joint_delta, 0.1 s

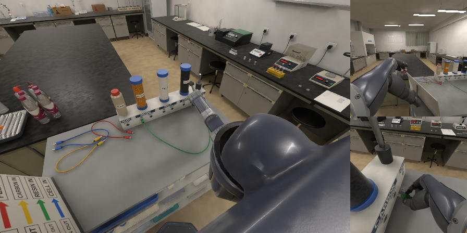R joints 58 51 -47 42 4 -53 105, 545 -664 47, 54 -5 -84, -31 -94 -14, 3, tips 16 34 125, 17 59 126, 6 45 63, -10 43 56, -22 42 50. L joints 100 55 -17 91 120 -108 1, 261 441 452, 36 -71 -61, -86 0 -50, 96, tips 15 12 123, 21 -106 124, 4 -106 125, -13 -107 122, -28 -104 102. Torso joints 750. Base. Head -42 46. Camera 92 -54 692, 51 -47 -72, -68 -74 0

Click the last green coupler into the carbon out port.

R492505502488500504503497t502516495i502485495m500500500r500500500l500500500 B500500500 E501500
